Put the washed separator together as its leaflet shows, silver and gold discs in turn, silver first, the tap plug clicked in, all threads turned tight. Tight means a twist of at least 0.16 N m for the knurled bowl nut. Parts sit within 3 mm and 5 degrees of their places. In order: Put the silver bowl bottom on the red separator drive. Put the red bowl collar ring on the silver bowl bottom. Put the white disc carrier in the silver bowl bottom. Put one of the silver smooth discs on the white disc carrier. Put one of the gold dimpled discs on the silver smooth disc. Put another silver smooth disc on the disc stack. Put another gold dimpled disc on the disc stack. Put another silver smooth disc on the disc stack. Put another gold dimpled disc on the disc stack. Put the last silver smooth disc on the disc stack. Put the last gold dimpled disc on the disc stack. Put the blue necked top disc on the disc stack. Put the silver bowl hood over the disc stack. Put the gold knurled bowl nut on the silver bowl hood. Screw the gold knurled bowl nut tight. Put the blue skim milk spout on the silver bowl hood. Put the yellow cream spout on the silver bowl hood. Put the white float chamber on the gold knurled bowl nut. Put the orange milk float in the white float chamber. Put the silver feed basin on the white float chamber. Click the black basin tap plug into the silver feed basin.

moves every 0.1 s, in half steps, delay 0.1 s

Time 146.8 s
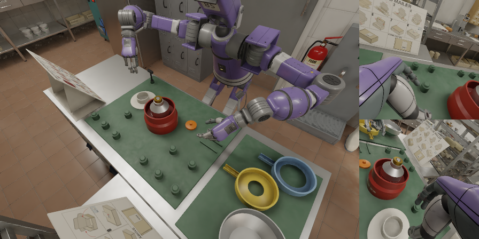C550 R440627444500600498497498400045t514517624i524577625m506576625r490540566e447606537 L524647354441566546554490583037t515489624i515418626m506456574r490460566e637615379

L590512440494482475500
L588512441495482474500
L590512440494482472500
L588514441492482473500
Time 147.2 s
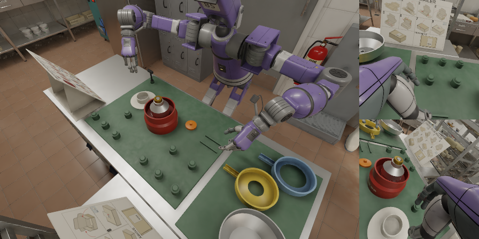C550 R439627444500600498496498400045t514517624i524577625m506576625r490540566e447606537 L543650341449578536540485590037t515489624i515418626m506456574r490460566e644613385

L588514441494482475500
L588514441495482474500
L586512441497482472500
L586514441500482473500
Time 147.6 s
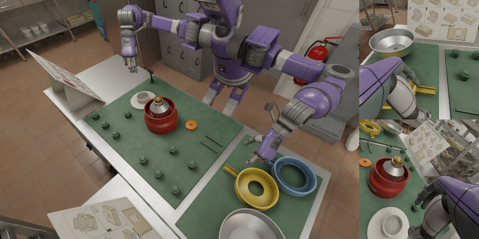C550 R440627444500600498496498400045t514517624i524577625m506576625r490540566e447606537 L563653328461588527525482595037t515489624i515418626m506456574r490460566e646612387

L587514440501484474500
L587514440502484473500
L589514438502484473500
L584514439504484475500
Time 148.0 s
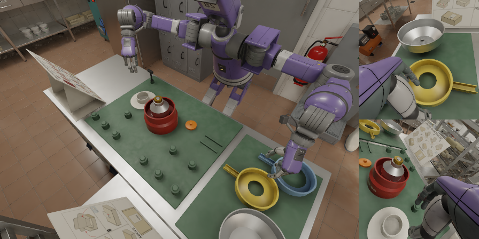C550 R440627444500600498496498400045t514517624i524577625m506576625r490540566e447606537 L582656316475594524509477597037t515489624i515418626m506456574r490460566e644613385

L586516438502484473500
L586516438504484472500
Re502500499 L584516439502484473500e467502472
L567524452502488479500e473502478
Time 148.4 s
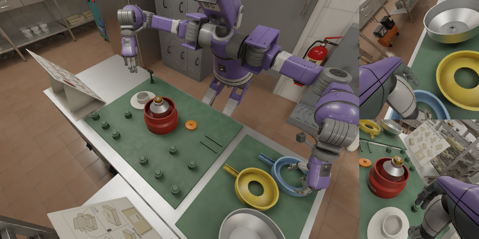C550 R440627444500600498496498400045t514517624i524577625m506576625r490540566e447606537 L600659303489596525494474596037t515489624i515418626m506456574r490460566e639614380

L542532469500492487500e484502485
R500502500e502496499 L518526487500496493500
L506508495
hold
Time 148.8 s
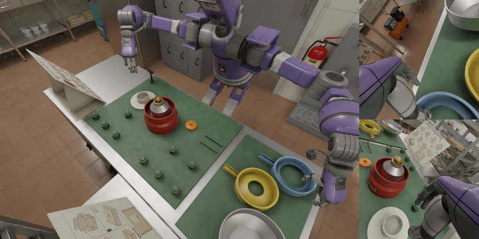C550 R440627443500600499496499400045t514517624i524577625m506576625r490540566e447606537 L609664298496597526487474596037t515489624i515418626m506456574r490460566e636614378

hold
hold
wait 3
L500500503
hold
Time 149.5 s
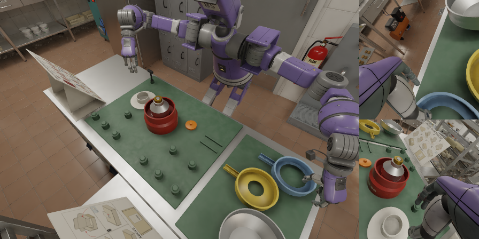C550 R439627444500600498496498400045t514517624i524577625m506576625r490540566e447606537 L609664298496597525486474596037t515489624i515418626m506456574r490460566e637614379

L500500500
hold
hold
Lt500504501i501494501m499500508
Lt500512501i504489501m499494527
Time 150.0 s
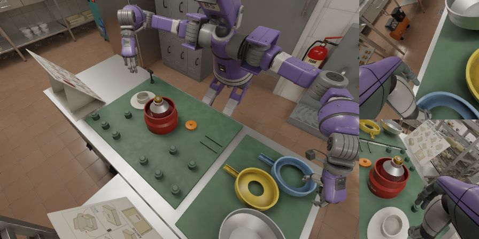C550 R439627444500600498496498400045t514517624i524577625m506576625r490540566e447606537 L609664298496597525486474596038t515490624i515416626m506457576r490460566e637614379

Lt500519499i505482499m499467545
Lt500518498i504486499m501443540
Lt500512498i503490498m502445522
Li504495499m500471504
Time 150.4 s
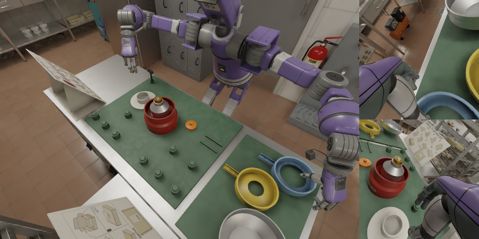C550 R439627444500600498496498400045t514517624i524577625m506576625r490540566e447606537 L609664298496597525487474596094t515511623i521397625m506406626r490460566e637614379

Li503497499m500488499
hold
Lm500497500
hold
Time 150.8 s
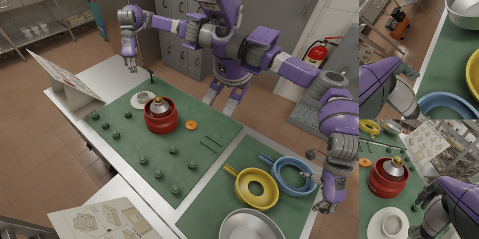C550 R439627444500600498496498400045t514517624i524577625m506576625r490540566e447606537 L609664298496597525487474596096t515512623i523398625m506394625r490460566e637614379

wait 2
L500502500t500492501i500502500m500504500
Lt500487501i500507500m500509500
Lt500485501i500509500m500512500
Lt500487500m500512500
Lt500487500i500508499m500512500
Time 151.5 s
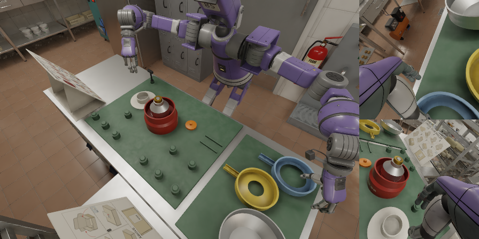C550 R439627444500600498496498400045t514517624i524577625m506576625r490540566e447606537 L609665298496597525487474596077t515498624i523407626m506404625r490460566e637614379

Lt500487500i500510499m500512500
Lt500487500i500510500m500512500
Lt500489500i500512500m500512500
Lt500491500i500512500m500512500
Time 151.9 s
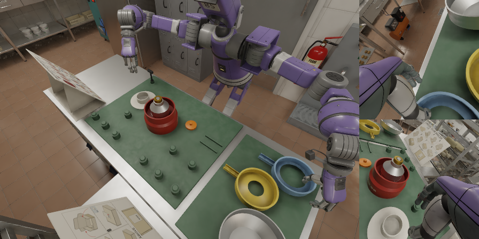C550 R439627444500600498496498400045t514517624i524577625m506576625r490540566e447606537 L609665298496597525487474596049t515482624i523418625m506419625r490460566e637614379

Lt500492500i500512500m500512500
Lt500492500i500512500m500511500
L500504500t500495499i500503499m500503499
L501518502t500501500i500502500m500501500
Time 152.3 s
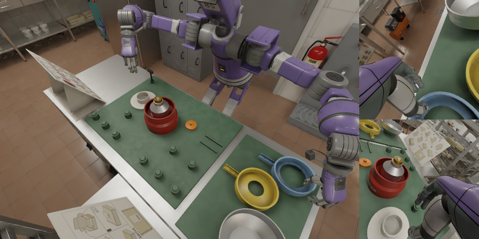C550 R439627444500600498496498400045t514517624i524577625m506576625r490540566e447606537 L609665298496597525487474596024t515472624i523433626m506434625r490460566e637614379

L501532502t499500500i500501500m501500500
L502536499t501490498i500507499m500506499r500500499
L500530500t500499500i500502500m500502500r500500501
L500524500t500496500i500502500m500502500r499500500
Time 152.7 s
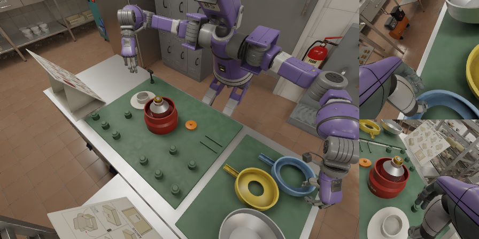C550 R440627444500600498496498400045t514517624i524577625m506576625r490540566e447606537 L609671298496597525487474596016t515467623i523437625m506437625r490460566e637615379

L500520500t501489497i499505499m500505498r500500498
Lt500499500i500501500m500501500r500500499
Lt500505501i501499501m500499501r500500501
L500500500t499509502i501497501
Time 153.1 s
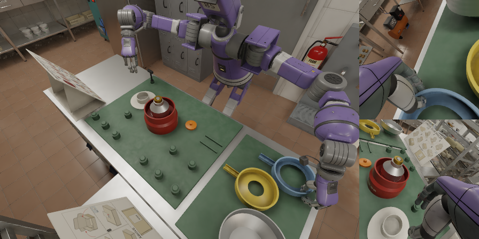C550 R439627444500600498496498400045t514517624i524577625m506576625r490540566e447606537 L609674298496597525487474596009t516464623i523439625m506439624r490460565e637616379

Lr500500501
hold
Lt500503501
Lt500498501i500503500m500503500
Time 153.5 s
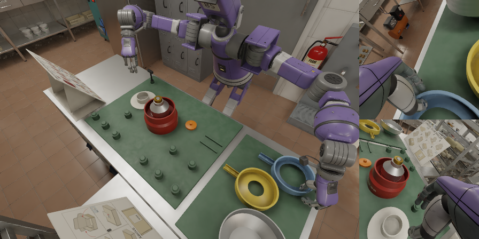C550 R439627444500600498496498400045t514517624i524577625m506576625r490540566e447606537 L609674298496597525487474596018t515470624i524437625m507437625r490460566e637616379

Lt500495500i500505500m500505500
Lt500494500i500505500m500505500
Lt500494500i500506500m500505500
Lt500499500i500506500m500505500
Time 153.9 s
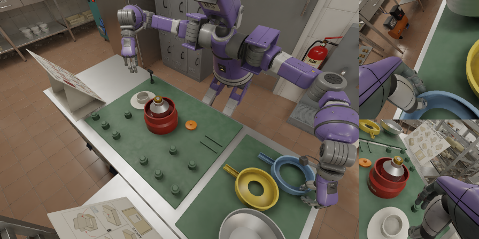C550 R439627444500600498496498400045t514517624i524577625m506576625r490540566e447606537 L609674298496597525487474596009t515466625i524442626m507442625r490460566e637616379

Li500506500m500505500
L500496500500502500500i500505500m500505500
L497476502t501490497i499503498m500502498r500500499
L487454510500506500500t501483495i498505497m499504497r500500497
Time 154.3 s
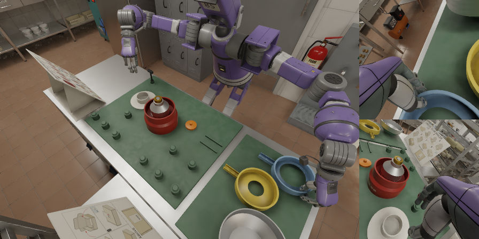C550 R439627444500600498496498400045t514517624i524577625m506576625r490540566e447606537 L609673298497597526487474596003t515466625i524447626m507448626r490460566e637616379

L465438526500518500500t501485496i498503498m499502498
L441436544502530499500t501486495i498506497m499505497r500500497
L423448558503538500500t502486495i498508497m500506497r500500497
L414460562503542500500t502484494i498509496m500507496
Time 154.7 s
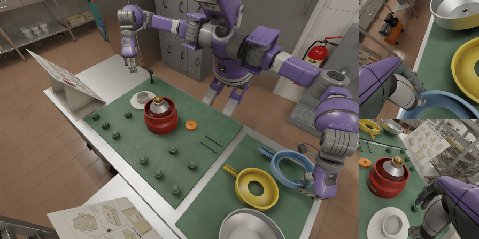C550 R440627444500600498496498400045t514517624i524577625m506576625r490540566e447606537 L600661305501597526501474597001t515462624i523446625m506447625r490460563e639614381

L409470568503544500500t502482493i498510496m500508496r500500497
L407474570503544500500t502481493
L407476570503546500500r500499497
L409476568503546500500r500499497
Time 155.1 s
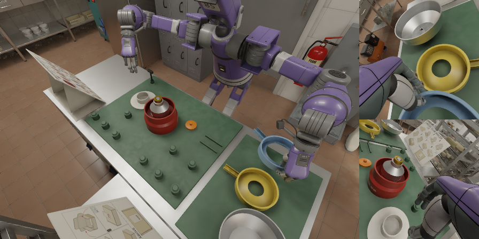C550 R439627444500600498496498400045t514517624i524577625m506576625r490540566e447606537 L582655318509596525531474591000t515462624i524447625m507447625r490460559e638613380

L409476568503544500500e477494482
L407476570503544500500e470492477
L407476570501546502500r500499499e461492474
L409478568502546499500e458496474
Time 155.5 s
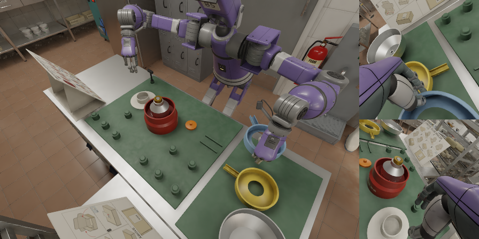C550 R440628444500600499496499400045t514517624i524577625m506576625r490540566e447606537 L563650332517596521559473576000t515462624i524447625m507446625r490459557e632612376

L412476566502544499500
L409476568502544499500
L410476570503544500500
L410476570503544500500
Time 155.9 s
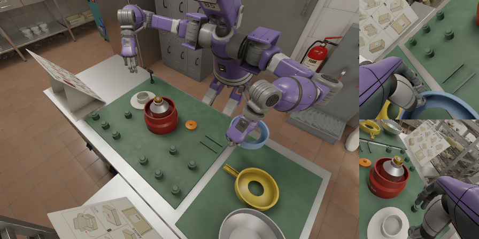C550 R439627444500600498496498400045t514517624i524577625m506576625r490540566e447606537 L544645346523596515580472554000t515462624i524447625m507446625r490458556e621611370

L410476570500544500500
L410476570500544500500e419484478
L410476570502544499500e417482482
L412476569502544499500e410484487
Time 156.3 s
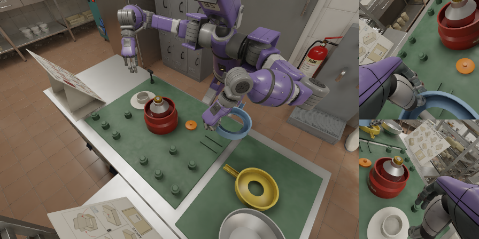C550 R439627444500600499496499400045t514517624i524577625m506576625r490540566e447606537 L526640360527596507592472526000t515462624i524447625m507446625r490458556e604609365

L410476570502546499500e400484493
L412474569500544500500
L412476569500544500500
L411476572500544500500
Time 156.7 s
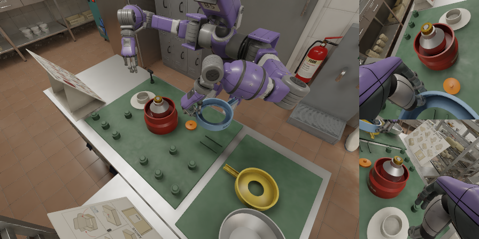C550 R439627444500600498496498400045t514517624i524577625m506576625r490540566e447606537 L507635374529596498596471495000t515462624i524447625m507446625r490458556e583606364

L411476572500544500500
L412476569500544500500
L412476569500546500500e394476539
L413478570500544500500e398476547
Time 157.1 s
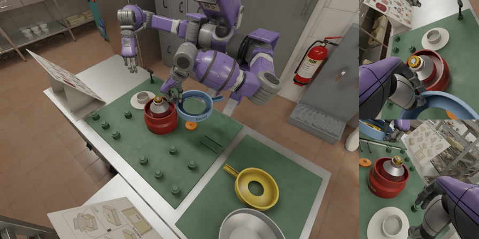C550 R439627444499600499496499400045t514517624i524577625m506576625r490540566e447606537 L488630388527596489589471465000t515462624i524447625m507446625r490458556e561602370

Re501500502 L413480570500544500500t503481492r500499500e399478558
L414486569500544500500e403484568
L413496570500546500500e400488580
L418506567498542501500e412490583
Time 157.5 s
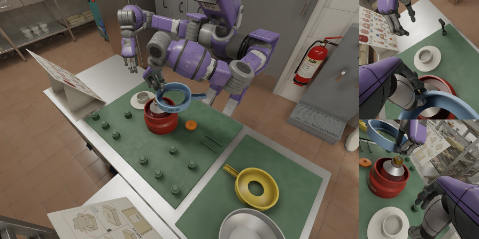C550 R439628444500600499496499400045t514517624i524577625m506576625r490540566e447605537 L470627402523596481573471438000t515462624i524447625m507446625r490457556e539598384

L440526547498530501500e443494560
L466536525498516501500e474502529
L489526506e492502506
L497510500500502500500
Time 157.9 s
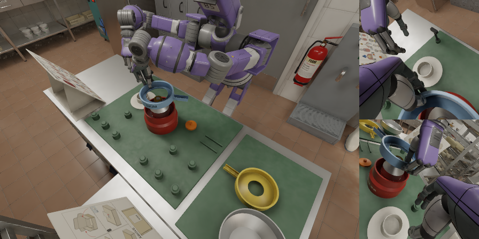C550 R439627444500600498496498400045t514517624i524577625m506576625r490540566e447605537 L459632411519595477560470426000t515462624i524447625m507446625r490457556e531598393

hold
hold
L501502502498494504500
L502506499498488507500
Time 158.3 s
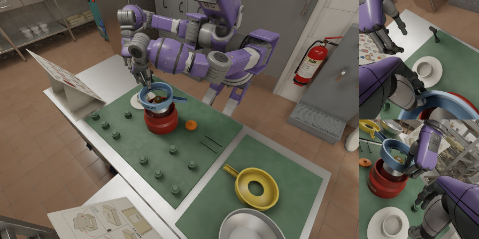C550 R439627444500600498496498400045t514517624i524577625m506576625r490540566e447605537 L459633410519595477560470425000t515462624i524447625m507446625r490457556e532598392

L502522499498488504500
L500538500
L500554500500498500500
L500558500
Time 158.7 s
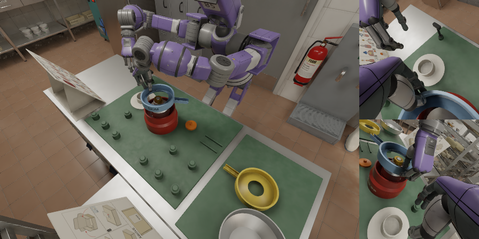C550 R439627444500600498496498400045t514517624i524577625m506576625r490540566e447605537 L459638410518596477565471430000t515462624i524447625m507447625r490457556e534603389

L500550500
L500532500
L500516500
L500506500
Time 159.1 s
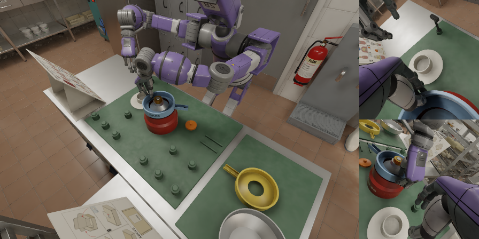C550 R439627444500600498496498400045t514517624i524577625m506576625r490540566e447605537 L459647410518596477565472430000t515462624i524447625m507447625r490457556e534607387

hold
Lt504482493m498509495
R500504500t501497500i500503500m500504500 L500500500t503486495i498507497m499507496
R502522496502502499500t501491500i500508500m500509500 Lt501495499i499502499m500502499
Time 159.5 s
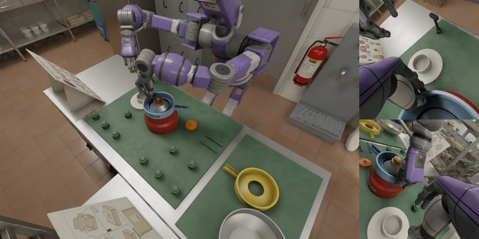C550 R439627444500600498496498400045t514517624i524577625m506576625r490540566e447605537 L459648410517596477565472430000t515462624i524447625m506447624r490457556e534607387

R501544492t500486500i500513500m500514500 L500502500t500501500i500499500m501499500
R503568488500504500500t500483500i500516500m500517500 Lt500501500i500499500m500498500
R502582486498506501500t500487500 Lt500501500i500498500m500498500
R502588483500508500500i499507500 Lt500502500i500498500m500497500
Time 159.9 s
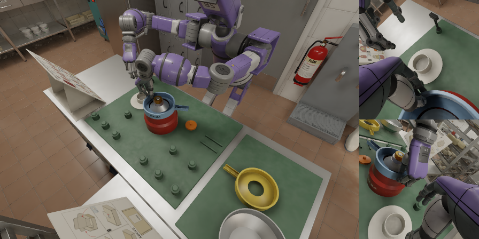C550 R440638442500600499494499400078t515501624i524593625m506593625r490540566e447609538 L459648410517596477565471430004t515464624i524445625m507445624r490457556e534608387

R502588483500508500500 Lt500505500i500493500m500493501r500501501
R504588482500506500500 Lt500508500i500493500m500493501r500501505
R504582485500506500500 L500496500t500508500r500503507
R503568490 L500474500t501507500r500502507
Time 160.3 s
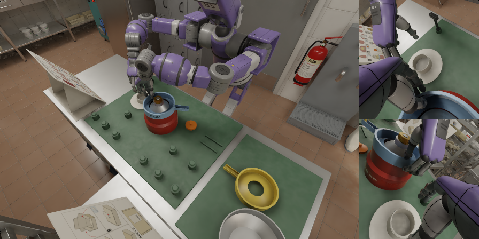C550 R440656438500600499489499401086t515496624i523597625m506597625r490540566e446613536 L459648411518596477565471430015t515468624i524438625m507438625r490458559e534607388

R502550496 L502448496t501505500m499499500r500501505e499464506
R502528499 L514434485500496500500t500499500
L527436470500494500500t500497500
L546444445500490500500t500496500r500500501
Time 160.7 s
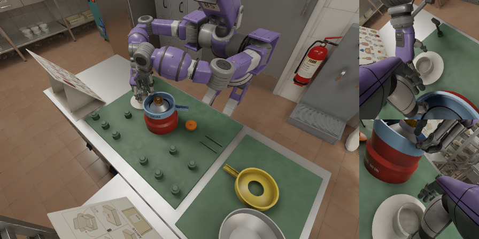C550 R441665437500600499488499401086t515496624i523597625m506597625r490540566e446615536 L460638408518596477566471431021t515473624i524437625m506437625r490460565e536601386

L560456427500486500500
L571472414500484500500
L572490413503484500500e579500446
L573510410502482499500
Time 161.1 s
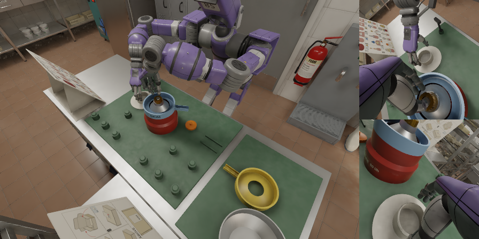C550 R441665437500600499488499401086t515496624i523597625m506597625r490540566e446615536 L473630394519596479573472438018t515470624i524437625m506437625r490460566e551599376

L571524414502482499500
L572532413502484499500
L572532413500484500500
L572532413500484500500e582518473
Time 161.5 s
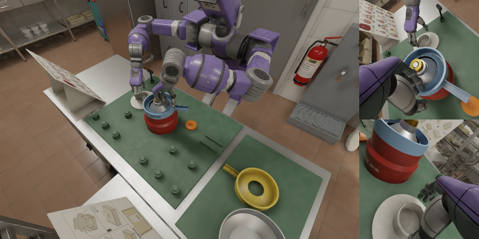C550 R441665437500600499488499401086t515496624i523597625m506597625r490540566e446615536 L489635376521596483580473447018t515470624i524437625m506437625r490460566e568604367

L571532414502484499500
L572532413502482499500
L571532414500482500500
L572532413500484500500
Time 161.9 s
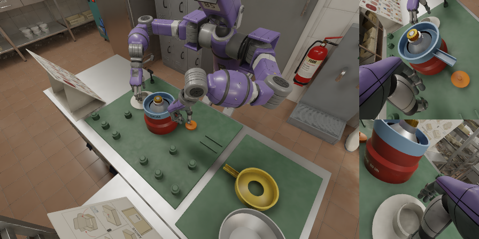C550 R441665437500600499488499401086t515496624i523597625m506597625r490540566e446615536 L504641358523596487586473457018t515470624i524437625m506437625r490460566e583609364

L569532416500484500500
L572534413500484500500e553510498
L572532413500484500500
L572530416500484500500
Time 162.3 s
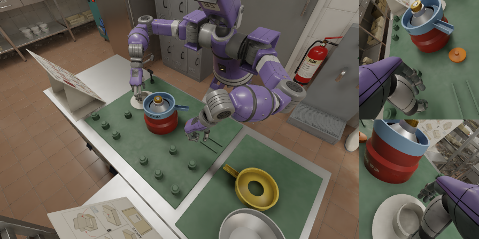C550 R441665437500600499488499401086t515496624i523597625m506597625r490540566e446615536 L519648341524596490591473467018t515470624i524437625m506437625r490460566e594611364

L571532414500482500500
L572532413500482500500
L572532413502484499500
L571532414500484500500e502504499
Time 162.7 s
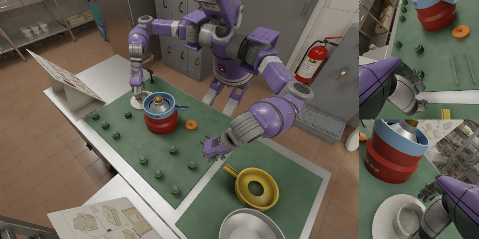C550 R441665437500600499488499401086t515496624i523597625m506597625r490540566e446615536 L534655323525597494594474478018t515470624i524437625m506437625r490460566e599614364

L566532421500484500500e494500499
L552538439500488500500
L531540462500494500500
L511526484
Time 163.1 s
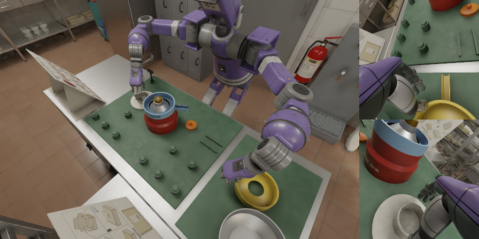C550 R441665437500600499488499401086t515496624i523597625m506597625r490540566e446615536 L547662309526597497596474487018t515470624i524437625m506437625r490460566e597616364

hold
L500500500
hold
L500504500
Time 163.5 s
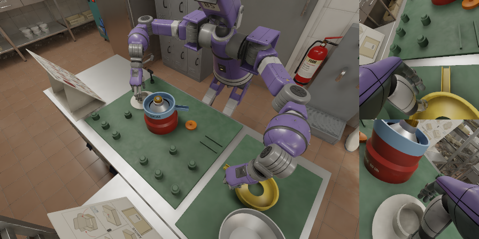C550 R441665437500600499488499401086t515496624i523597625m506597625r490540566e446615536 L548664307525597497596474487018t515470624i524437625m506437625r490460566e597616364

L500518500
L500534500499498498500
L500536500
L500532500
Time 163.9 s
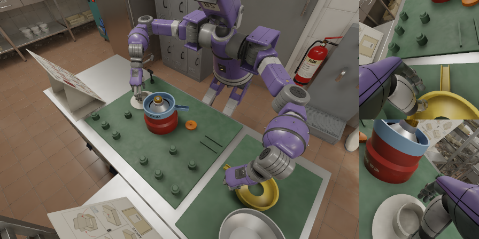C550 R441665437500600499488499401086t515496624i523597625m506597625r490540566e446615536 L548669307526596497596474488018t515470624i524437625m506437625r490460566e597619364

L500526500
L500520500
L500512500
hold
